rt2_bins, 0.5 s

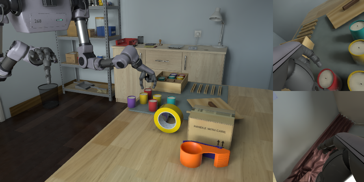R 475 -245 296, 80 -29 -53, 53 -7 84, 96, tips 15 -12 123, 26 105 124, 5 106 125, -16 106 122, -40 102 103. L 493 323 80, 0 0 -100, -56 -83 0, 32, tips 15 -14 125, 23 -79 126, 5 -44 74, -11 -40 66, -27 -38 59. Base. Camera 1226 -632 496, -61 71 -35, 76 65 -2

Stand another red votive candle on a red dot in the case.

0 128 128 128 128 128 128 0 128 128 128 128 128 128 128 128 128 128 128 128 128 128 128 128 128 117 128 128 128 163 128 127 128 128 129 128 128 128 128 128 128 128 128 128 128 128 128 128
